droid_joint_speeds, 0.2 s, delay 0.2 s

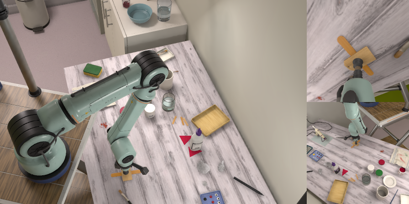R joints -42 76 2 133 4 -28 40, 496 78 2, 0 0 -100, 0 -100 0, 40. Camera 718 -503 1403, -11 57 -82, 98 21 2

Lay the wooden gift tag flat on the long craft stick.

[-0.10, -0.35, 0.03, 0.11, 0.08, 0.24, 0.03, 0.00]
